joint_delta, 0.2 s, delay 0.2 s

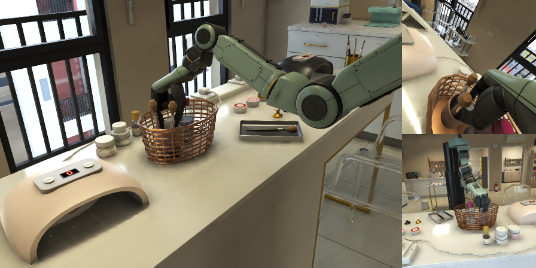R joints 47 43 72 18 -82 -19, 641 -467 107, 3 9 -100, 92 -38 -1, 10, tips 20 37 148, 21 78 150, 8 54 76, -13 52 67. Torso joints 578. Camera 597 495 493, -4 -91 -41, -100 6 -4

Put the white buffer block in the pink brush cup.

R500518522499462512504t500497500i500501499m500500507r500497508
